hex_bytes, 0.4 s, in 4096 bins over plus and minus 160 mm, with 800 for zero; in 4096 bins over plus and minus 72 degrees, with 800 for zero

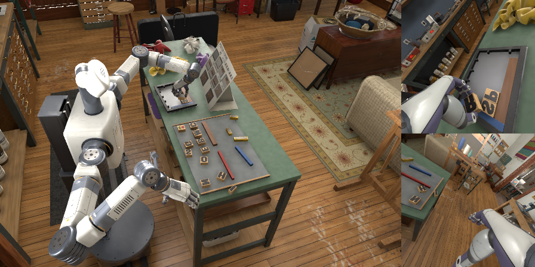R -48 980 633, 0 100 0, 100 0 7, 96, tips 15 -12 123, 21 106 124, 4 106 125, -13 107 122, -28 104 102. L -85 1163 1530, 9 100 -2, 96 -9 -24, 37, tips 15 -20 124, 24 -72 126, 6 -73 125, -10 -42 56, -22 -42 51. Base. Camera 1249, 2 70 71, 100 -3 0

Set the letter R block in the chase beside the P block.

800800800800800800000800800800800800800800800800800800800800800800AE87008287EA8514F1C41800800800800800800800800800800800800800800800800800800
